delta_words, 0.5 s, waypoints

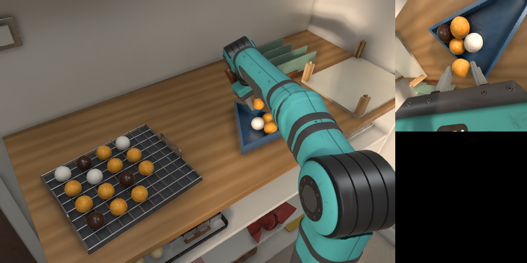R 216 692 879, 38 91 19, -81 42 -41, 42. Camera 781, 1 69 73, 100 -2 0

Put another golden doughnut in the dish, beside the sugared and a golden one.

R left 1 down 44 tipaway 0 close 1
